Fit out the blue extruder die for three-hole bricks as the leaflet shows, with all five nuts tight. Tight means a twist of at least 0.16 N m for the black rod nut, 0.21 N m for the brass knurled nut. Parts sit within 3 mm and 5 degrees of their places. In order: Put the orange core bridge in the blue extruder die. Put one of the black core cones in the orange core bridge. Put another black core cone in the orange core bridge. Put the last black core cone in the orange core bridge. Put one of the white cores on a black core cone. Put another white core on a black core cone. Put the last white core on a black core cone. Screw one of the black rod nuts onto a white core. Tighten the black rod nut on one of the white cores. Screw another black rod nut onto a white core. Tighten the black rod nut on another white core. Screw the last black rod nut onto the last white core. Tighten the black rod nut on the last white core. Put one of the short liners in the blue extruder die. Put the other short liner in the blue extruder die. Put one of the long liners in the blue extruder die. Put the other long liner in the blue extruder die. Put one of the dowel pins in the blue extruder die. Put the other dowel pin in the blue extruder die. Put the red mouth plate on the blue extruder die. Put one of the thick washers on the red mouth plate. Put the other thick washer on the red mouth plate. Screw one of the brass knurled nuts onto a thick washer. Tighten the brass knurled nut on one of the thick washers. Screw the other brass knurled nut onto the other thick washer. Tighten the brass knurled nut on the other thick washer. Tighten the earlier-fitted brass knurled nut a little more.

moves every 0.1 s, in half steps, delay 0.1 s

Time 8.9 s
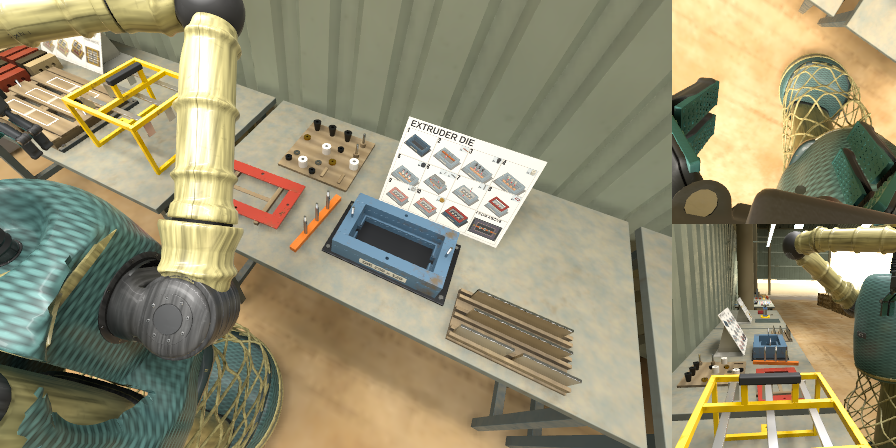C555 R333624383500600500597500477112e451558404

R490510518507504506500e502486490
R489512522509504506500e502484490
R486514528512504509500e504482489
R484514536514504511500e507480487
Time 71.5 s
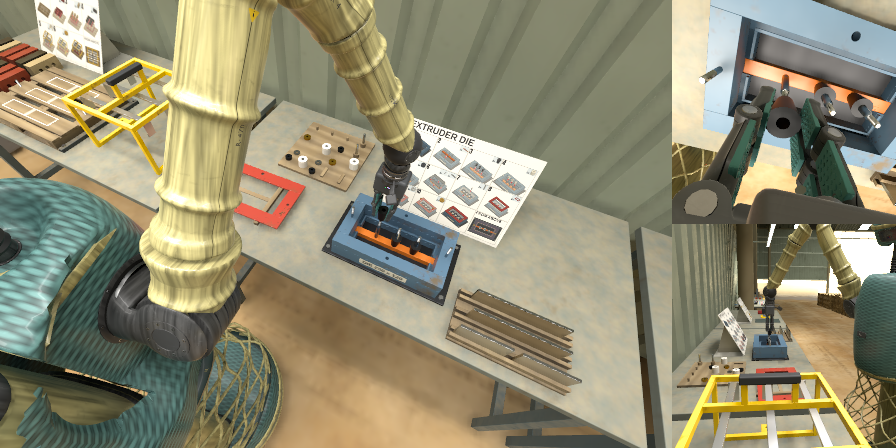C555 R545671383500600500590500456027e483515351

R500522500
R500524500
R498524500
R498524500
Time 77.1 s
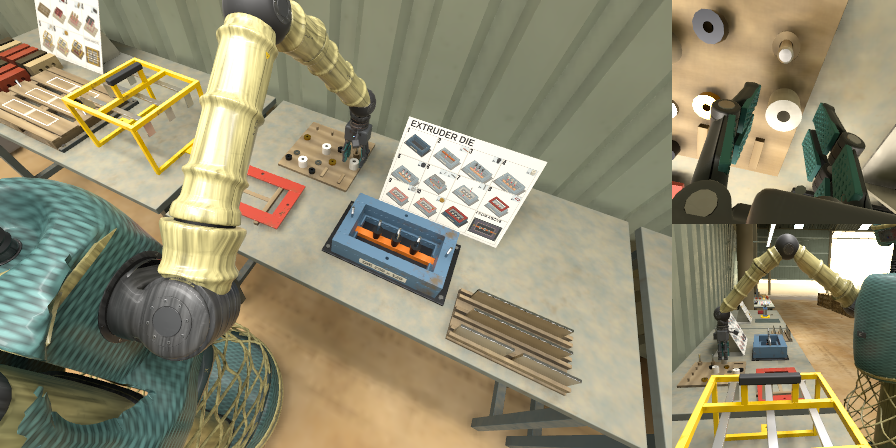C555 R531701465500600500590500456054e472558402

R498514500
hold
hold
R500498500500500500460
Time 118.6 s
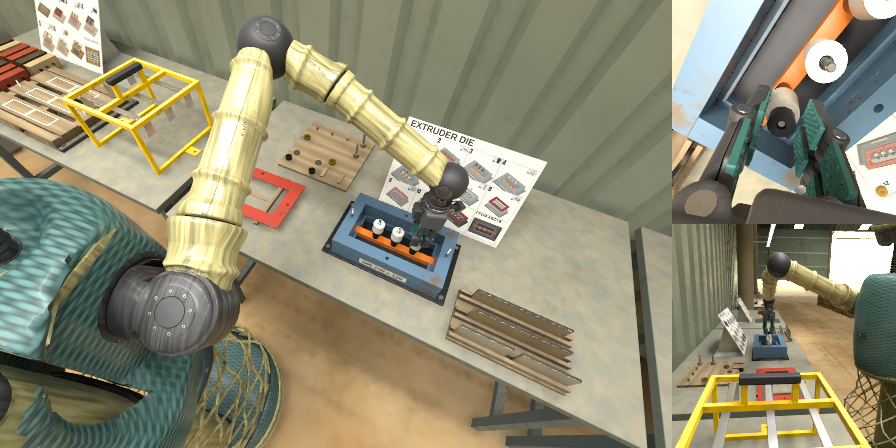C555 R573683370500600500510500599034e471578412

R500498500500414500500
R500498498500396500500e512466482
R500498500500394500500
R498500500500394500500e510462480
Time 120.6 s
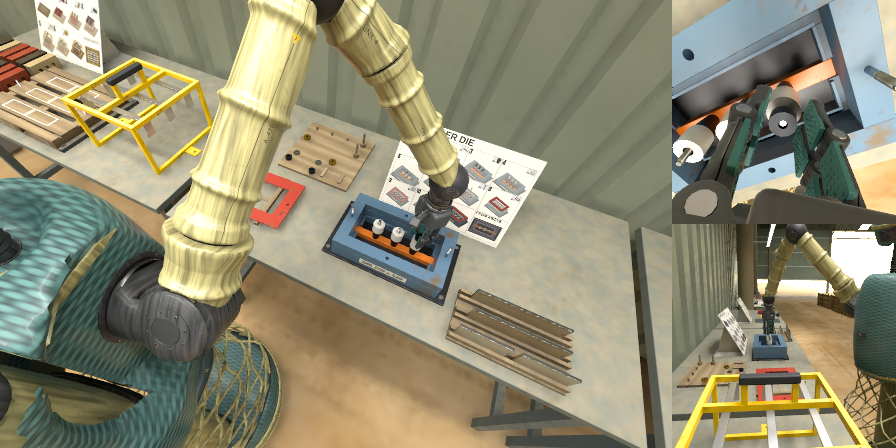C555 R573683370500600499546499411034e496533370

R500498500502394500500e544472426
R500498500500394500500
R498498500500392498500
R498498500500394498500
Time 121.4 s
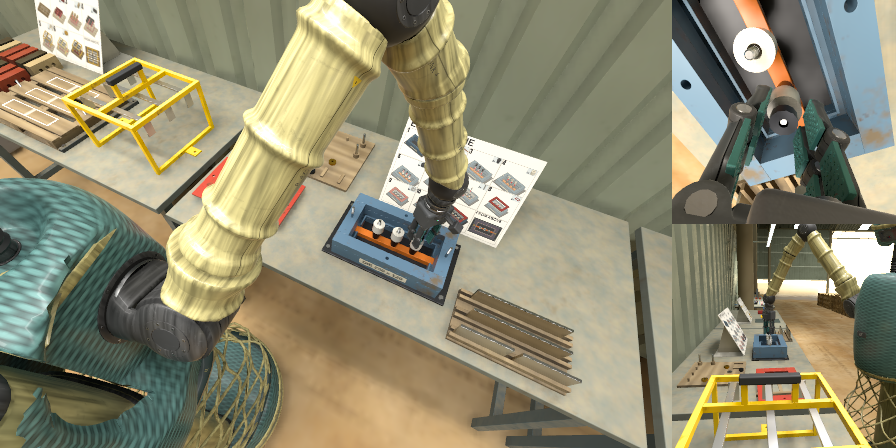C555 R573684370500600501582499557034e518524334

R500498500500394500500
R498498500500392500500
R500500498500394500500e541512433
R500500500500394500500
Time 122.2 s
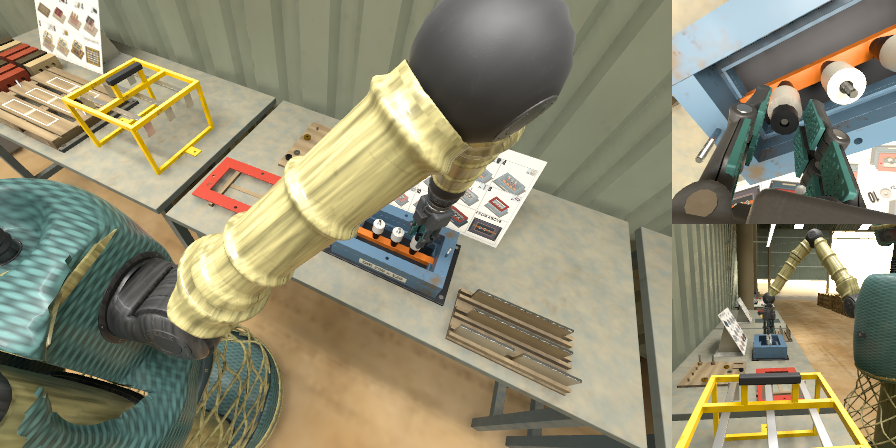C555 R573683370499600501459499591034e533529309

R498498502500502498466
hold
R498500498500500500500
hold
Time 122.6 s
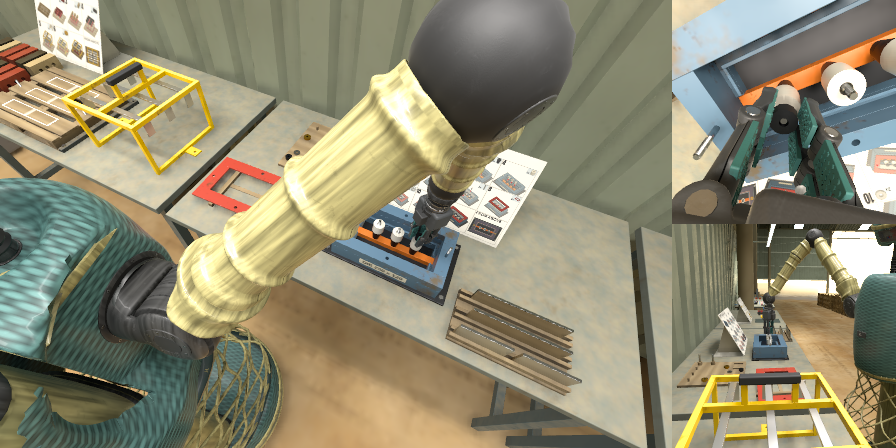C555 R573683370500600501459499591021e533529310

hold
hold
R500500500500544500500
R500500500500590500500
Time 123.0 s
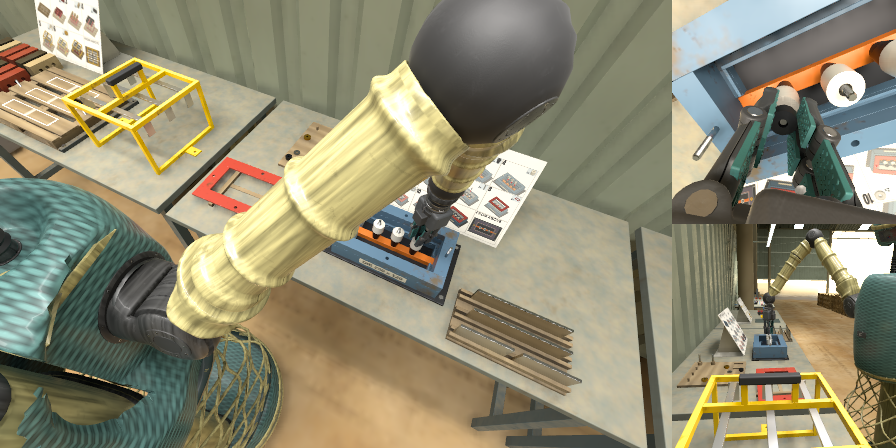C555 R573683370500600501470499596021e532528312

R500500500498608500500
R500500500498608500500
R500500500500608500500e452488582
R500500500498610500500
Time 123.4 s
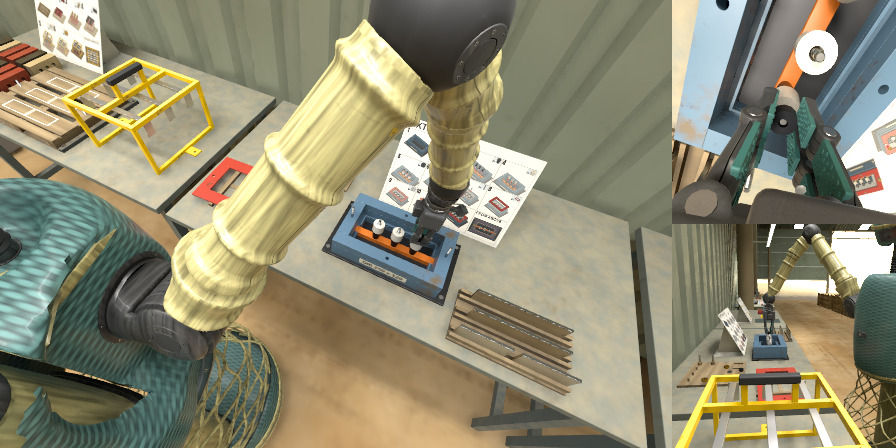C555 R573683370499600501548499588021e523525326

R500500500498608500500
R500500500498608500500
R498500500498608500500
R498500500498608500500
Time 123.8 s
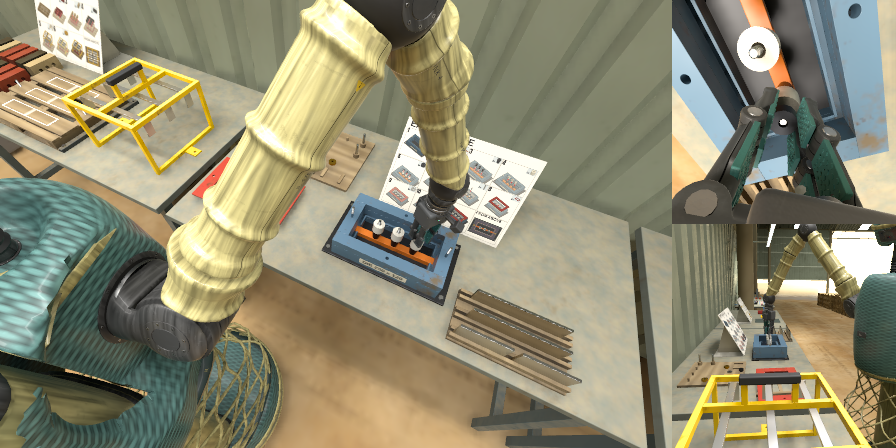C555 R573683370500600501593500536021e516524338

R500500502498608500500e450514583
R500502500498608500500
R498502502498606500500
R498502500498606500500e450526583
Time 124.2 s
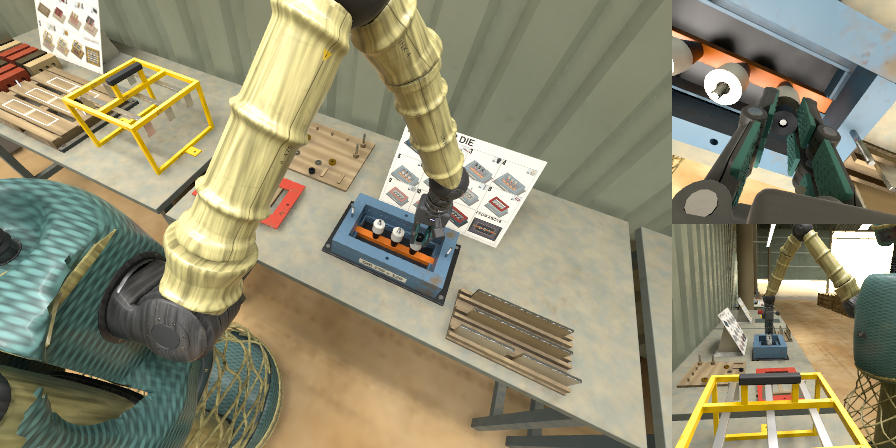C555 R573683370500600500586500449021e503528357

R498502500500608500500
R498502502500608500500e452540584
R498502502498606500500
R498502502498606502500
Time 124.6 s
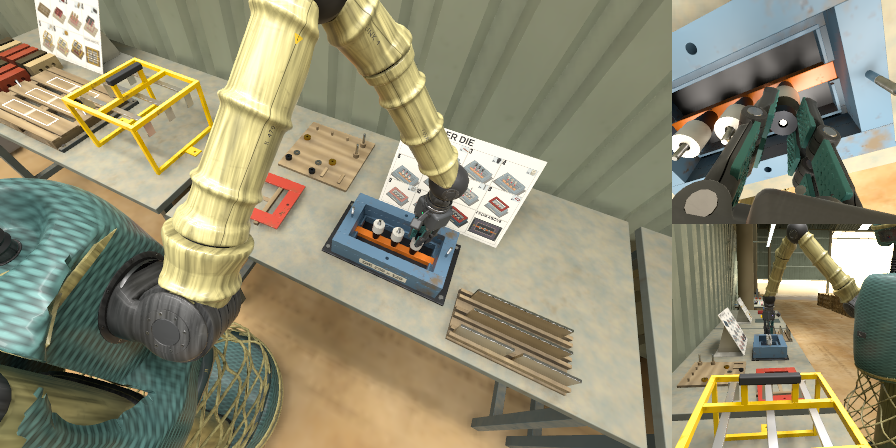C555 R573683370500600500523500403021e493535375

R498502500500606502500
R498502500500608500500e458556573
R498502500498608500500
R498502502498608500500
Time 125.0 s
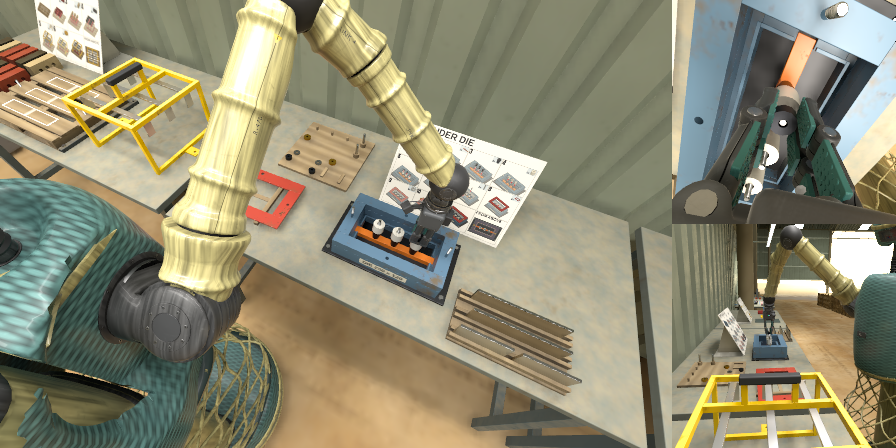C555 R573683370500600500447500415021e484546389

R498502500498608500500e468558557
R498502500500606500500
R498502502500606500500e474558548
R498504502500606502500
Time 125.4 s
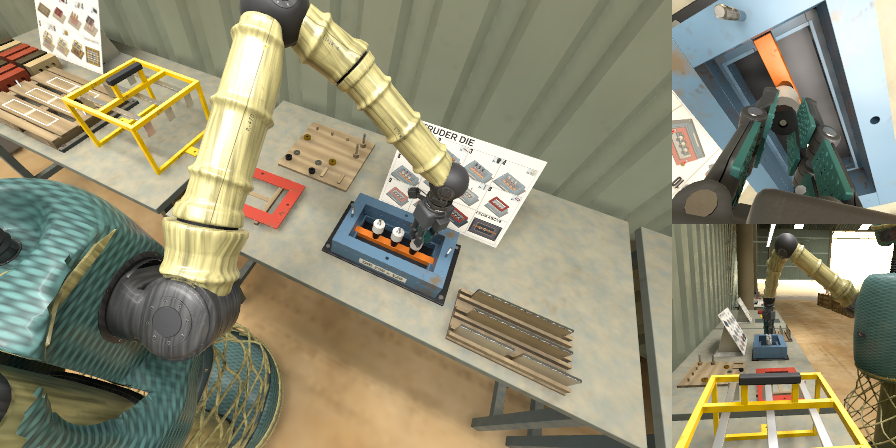C555 R573683370500600500402500479021e478558400

R498504502498608502500e480554539
R496504499500608502500e480552535
R496504499500608500500
R498504502500606500500e484546527
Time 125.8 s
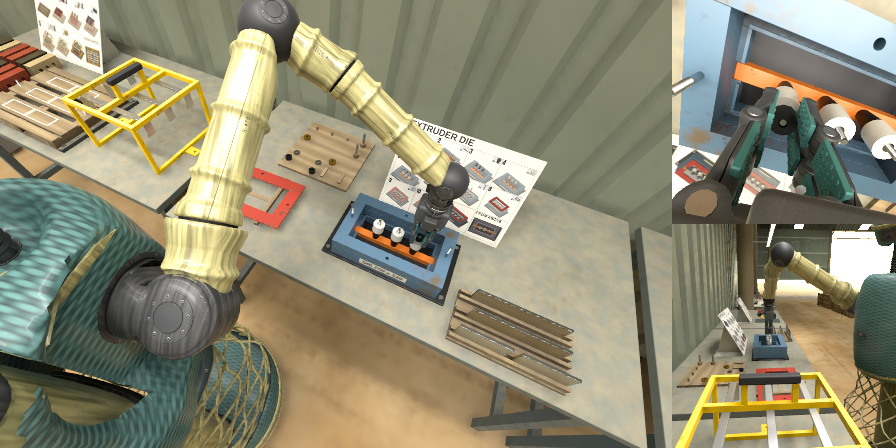C555 R573683370500600500417500556021e474568407

R498504502500606502500
R498504502500608502500e489542522
R496504501500608502500
R496504501500600502513e490538518
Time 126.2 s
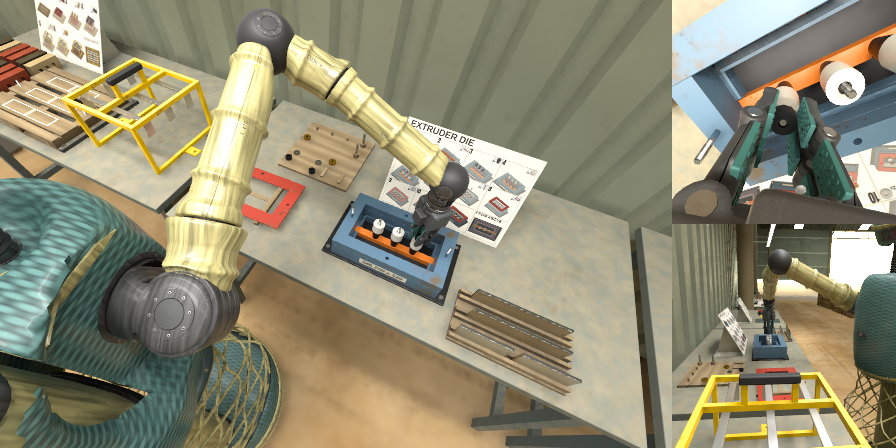C555 R573683370500600500483500599021e471577412

R496504501500562502500
R498502500500522500500
hold
R499498496500492500500
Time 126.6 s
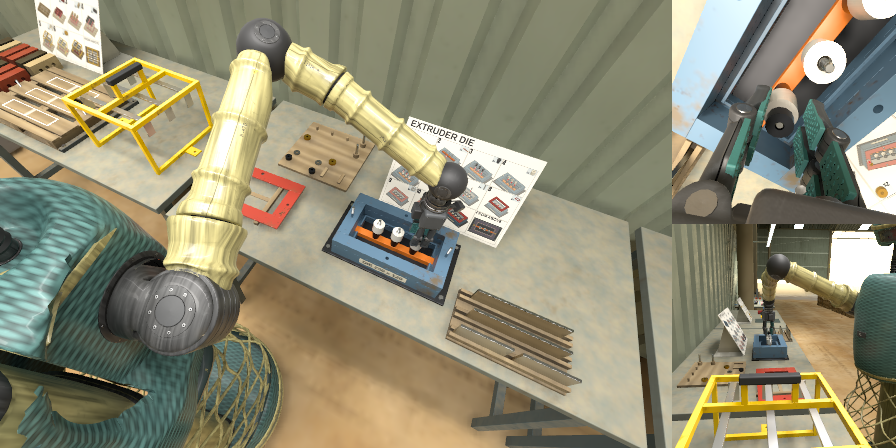C555 R573684370500600500511500599034e470580413

R498500500500454500500
R500500502500416500500e509474488
R500498498500396500500
R498498498500392500500e512462480
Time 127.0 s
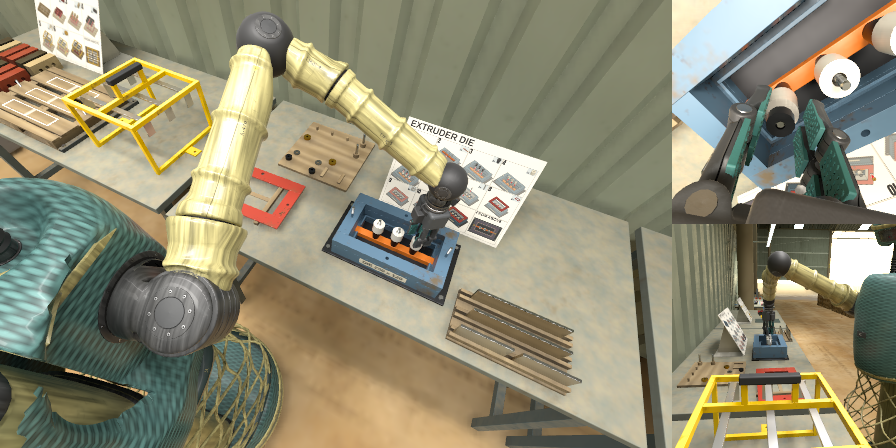C555 R573684370500600500459500591034e472575411

R498498500500394500500
R498498500500394500500e513460476
R500498500500392500500
R500498500500392500500e518458473
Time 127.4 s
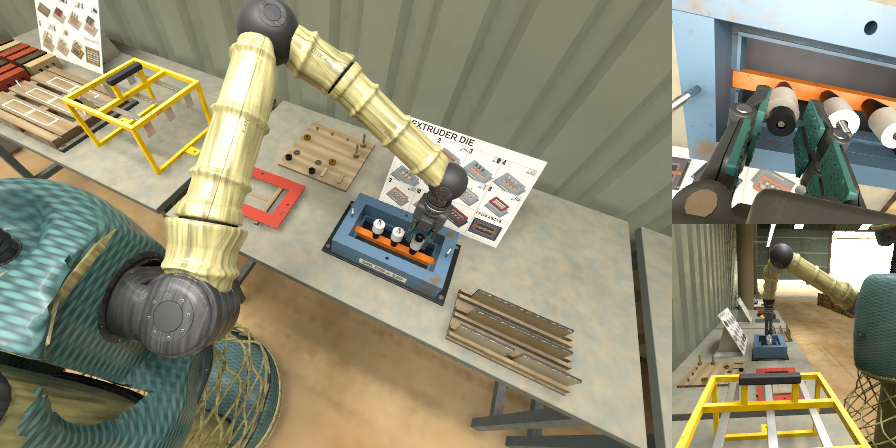C555 R573684370500600500406500535034e475565405

R500498500500392500500
R498500500500392500500e522454466
R500498500500394500500
R500498500500392500500e526450456
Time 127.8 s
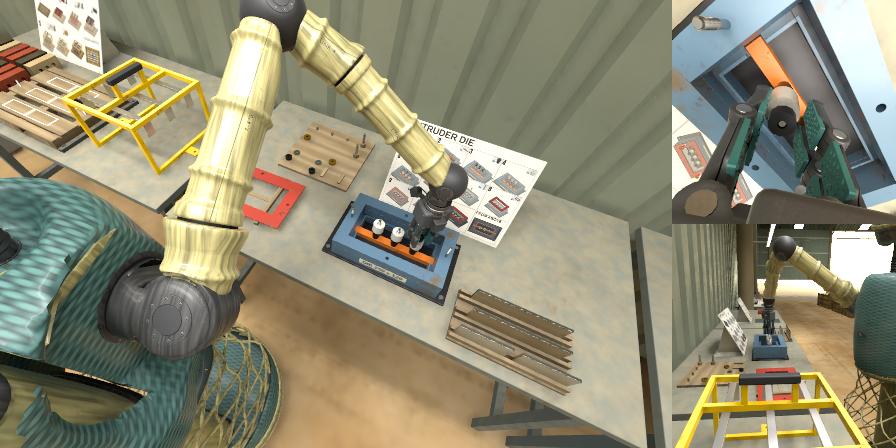C555 R573684370500600500410500457034e479555398

R500498500500392500500
R498498500500392500500e532448447
R498498500500394500500
R500498500500394500500e535450440
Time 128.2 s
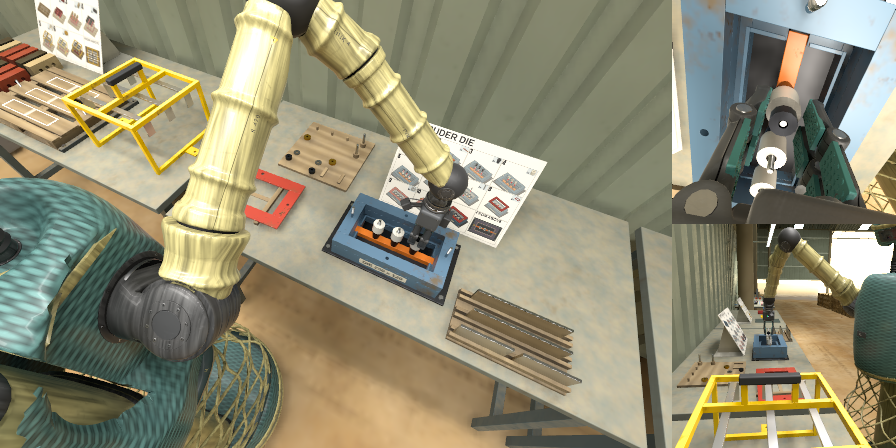C555 R573684370500600500468500405034e486544386

R500498500500394500500
R500498500500394500500e541454431
R498498500500394500500
R498498500500392500500e544462426
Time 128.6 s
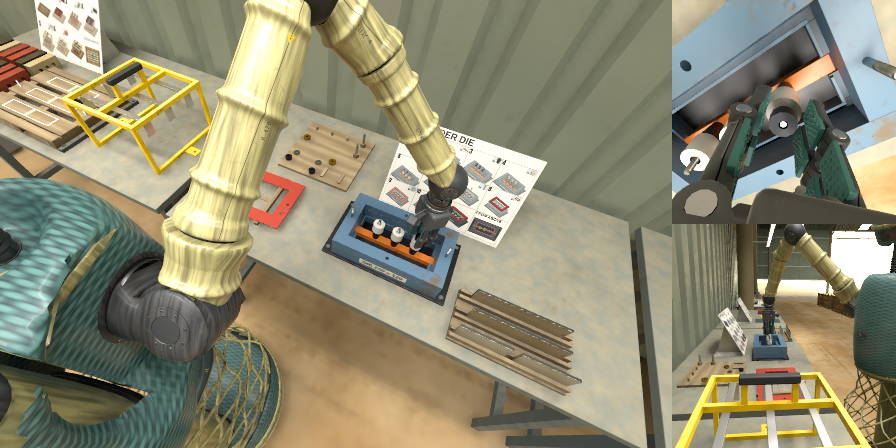C555 R573684370501600500546499411034e495534371

R500498500500392500500
R500498500500394500500
R500498500500394500500e544476428
R498498500500394500500
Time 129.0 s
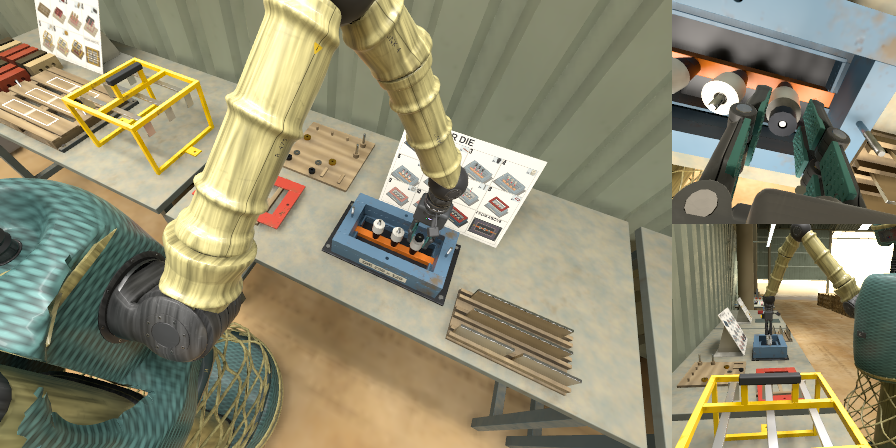C555 R573684370500600500596500471034e505527355

R498498500500394500500
R498500500500394500500
R500500500500394500500e543494433
R500498498500394500500
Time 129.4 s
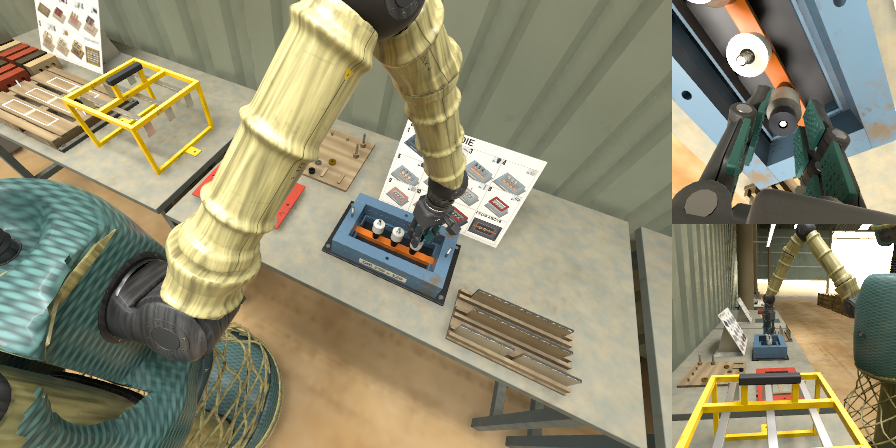C555 R573684370500600500587500549034e515525340

R500498500500394500500
R498498500500394500500e541504433
R498500500500394500500
R500500500500394500500
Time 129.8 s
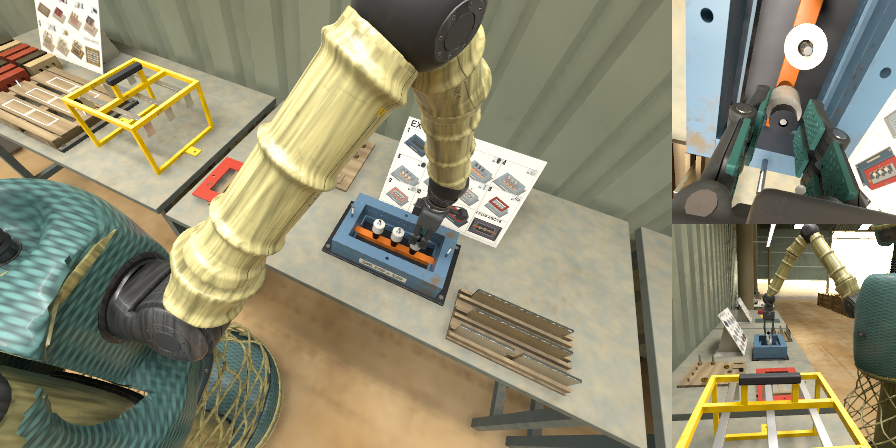C555 R573684370500600500526500597034e524525325

R500498500500394500500
R500498500500402500500e540516437
R500500500500438500500
hold
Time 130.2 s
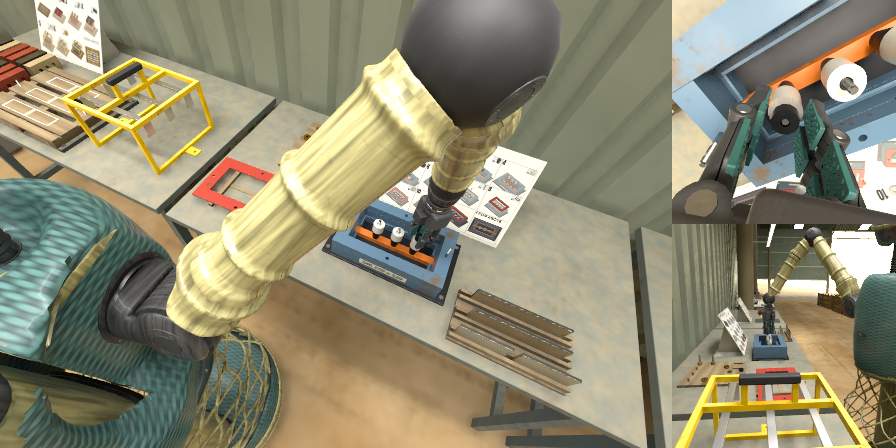C555 R573684370500600500460499592034e532529312

hold
R498498500500500498466
hold
hold
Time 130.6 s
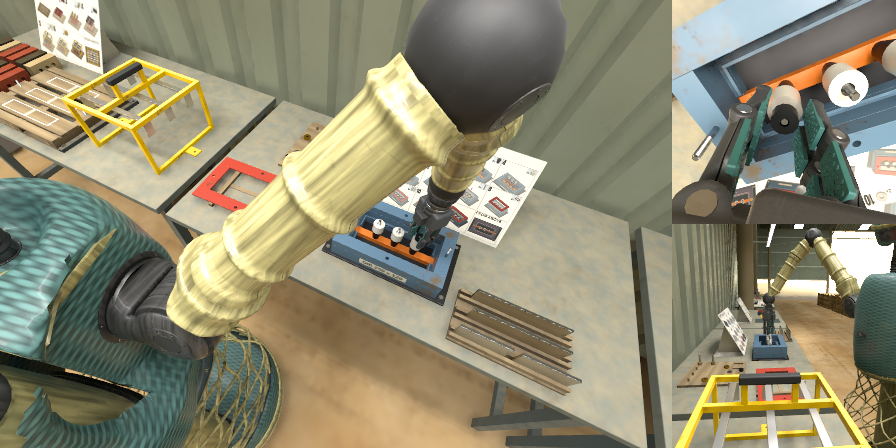C555 R573684370500600501459500591028e532529312

hold
hold
hold
R498500500500546502500
R498500500500590502500
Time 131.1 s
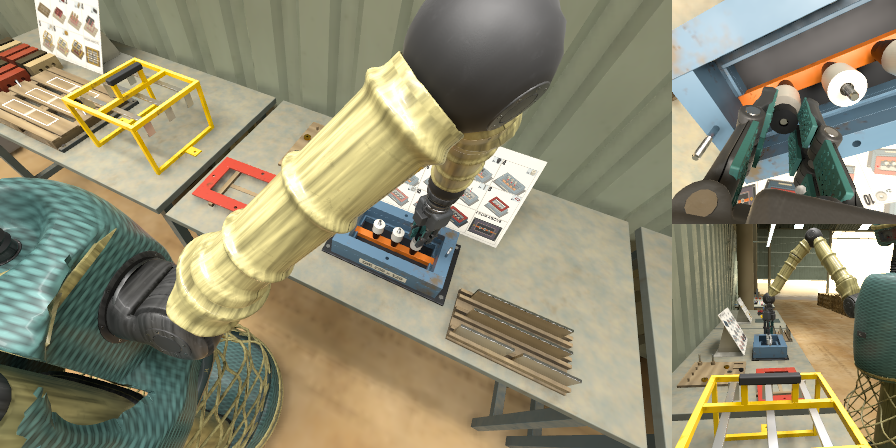C555 R573684370500600501462500593023e531528314

R496500499500606500500
R496500499500608498500
R496500501498608500500e450490581
R498500502498608500500
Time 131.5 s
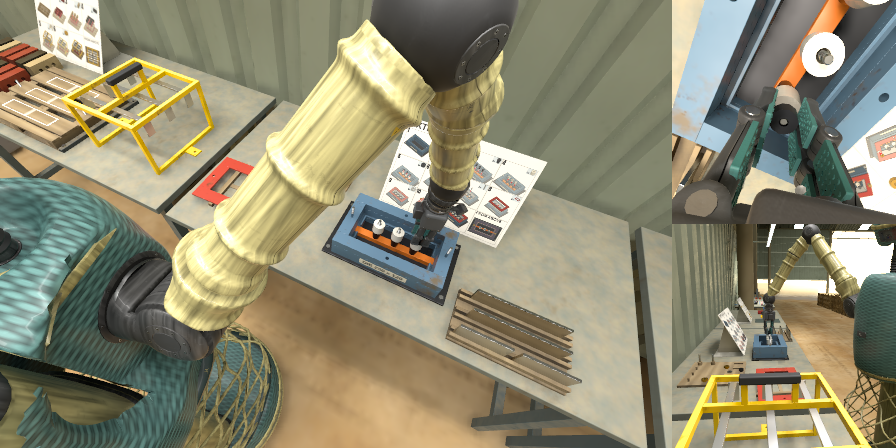C555 R573684370500600501529499596023e524525324

R498500502498608500500
R498500502500606500500e453502576
R498500502500606500500
R497500503498608498500
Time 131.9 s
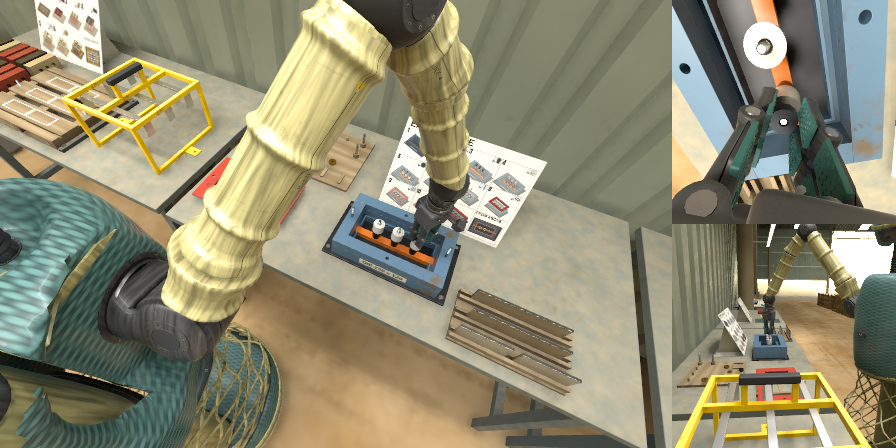C555 R573684369499600501593500536023e512525344

R497500503498608500500
R498500502500606500500
R498500502500606500500e453522578
R500500502500606500500
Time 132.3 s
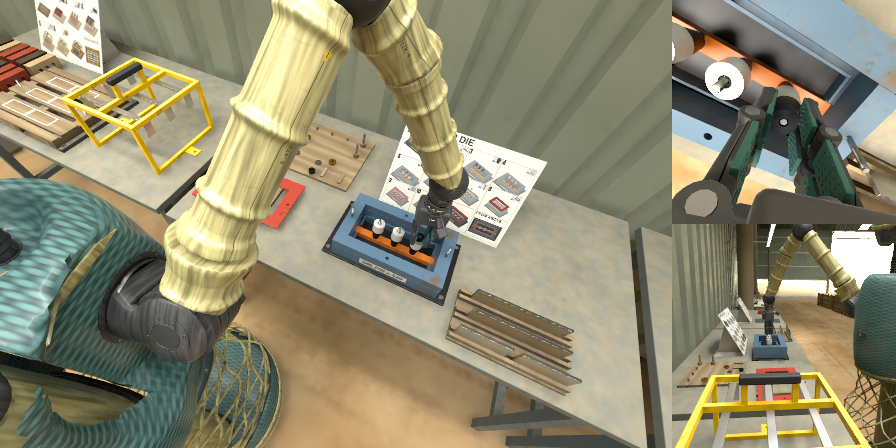C555 R573684370500600500594500467023e505527355

R500500502498608500500
R500502500498606500500e452540582
R500502500500606500500
R500502500500608500500e455550576
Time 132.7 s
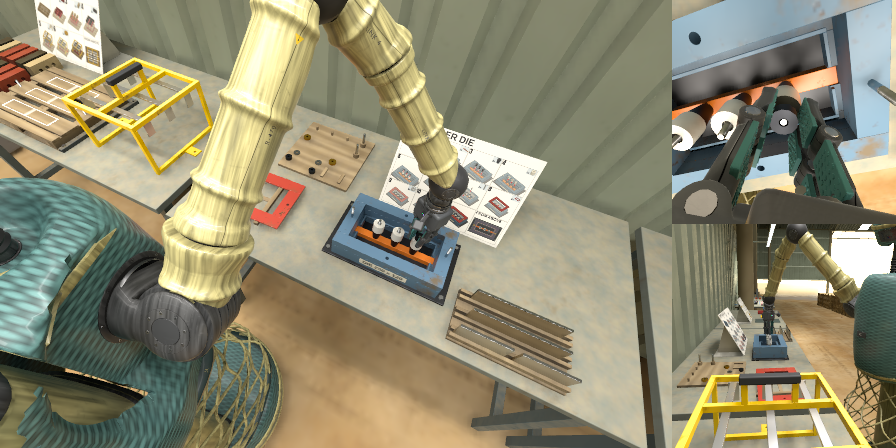C555 R573684370500600500533500406023e493536376

R500502500498608500500
R500502500498606500500
R500502500498608500500e462556565
R500502500498606500500
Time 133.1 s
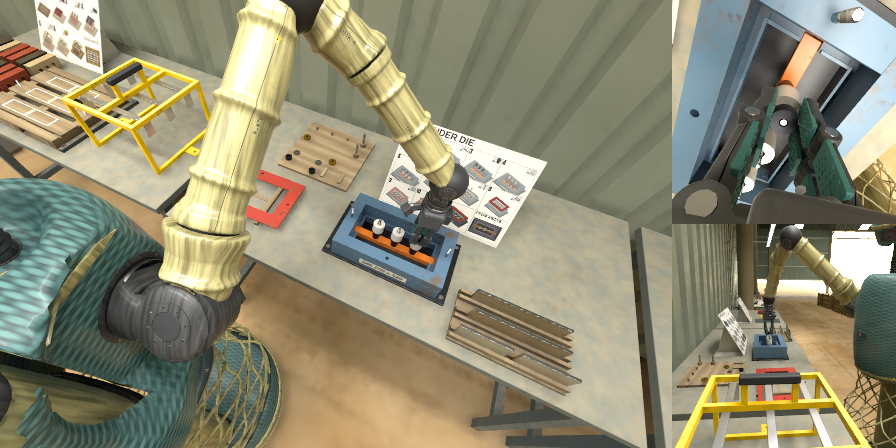C555 R573684370499600500464500407023e486545387

R500502500498606500500e466558556
R498502500498606500500
R498502500498608500500e474554544
R498502498500606500500e478552538
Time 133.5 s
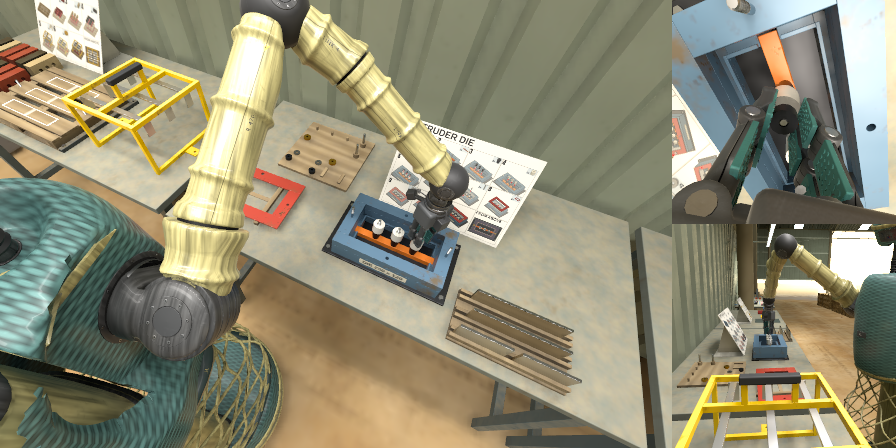C555 R573684370500600500408500461023e479556399

R498502500500608500500
R496502499498608500500e481548531
R496502499498606502500e483548531
R496502499500606502500
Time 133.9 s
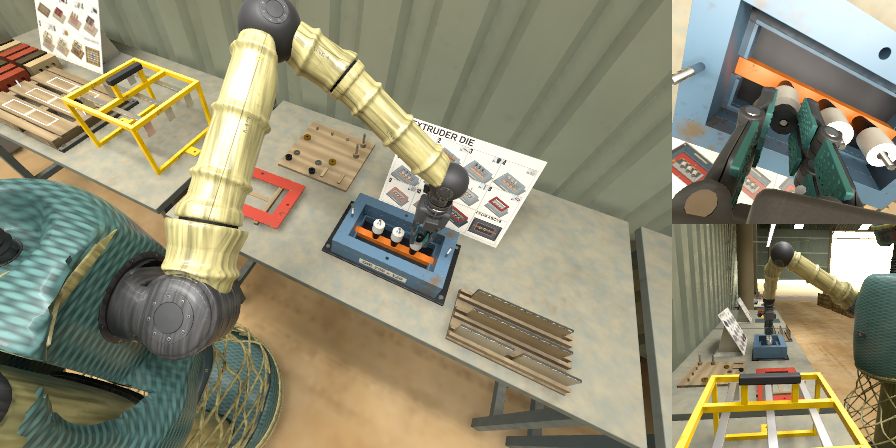C555 R573684370500600500412500548023e473569408

R496502499500606500500e487542522
R494502499500608500500e487544522
R494502501500608502500e490542520
R494502501500600502511
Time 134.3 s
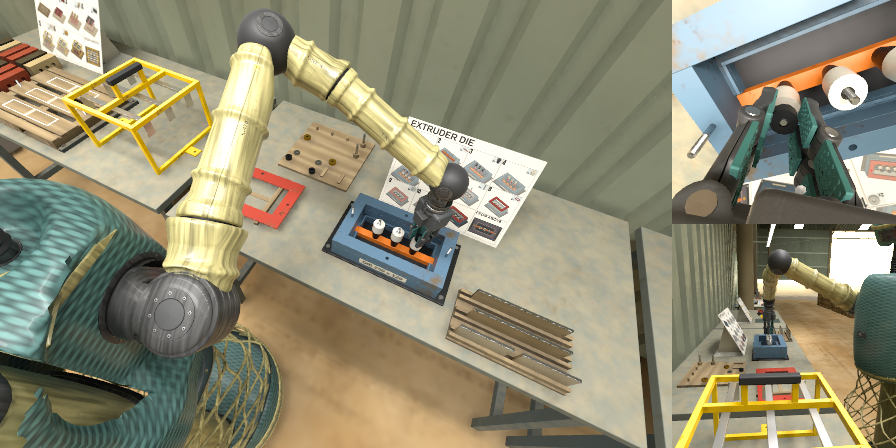C555 R574684370501600501463500593023e471576411

R494502501500562502500
hold
R500500498
R500500498500492500500
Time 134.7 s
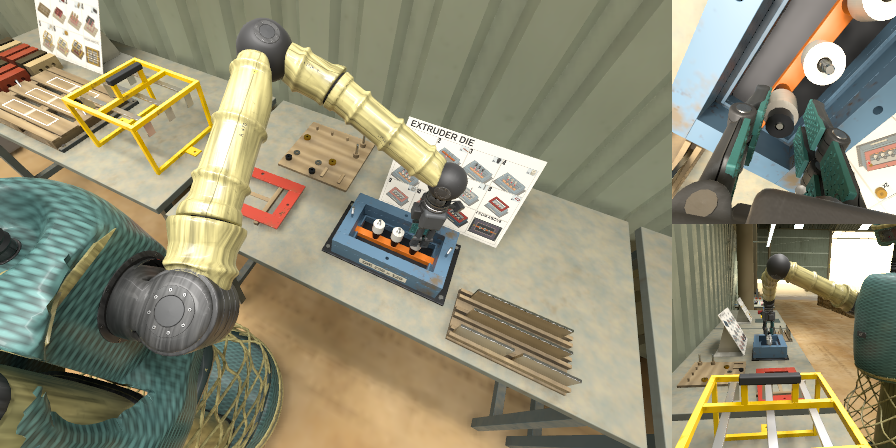C555 R573684370500600500510500599035e470580413

R500500498500456500500e503492497
R498498500500418500500
R500498500500398500500e510466484
R500498498500394500500e510464482
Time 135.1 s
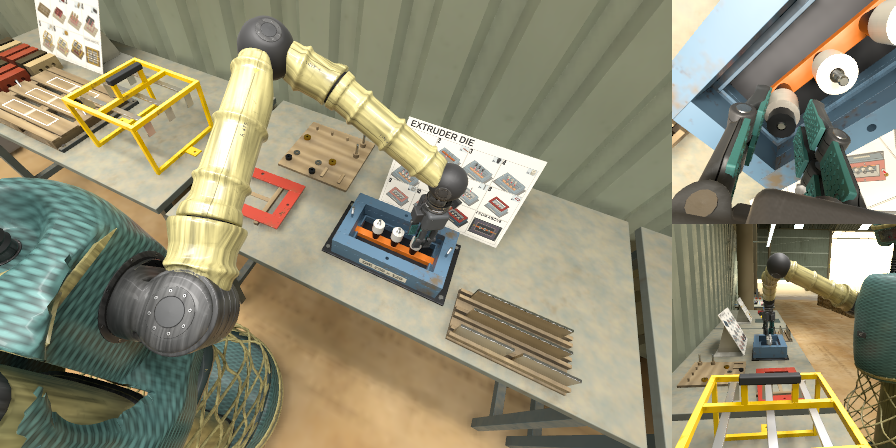C555 R573684370500600500470500595035e472576411

R498500500500394500500e512464480
R498498500500394500500e513460478
R498498500502394500500e515458477
R500498500502394500500
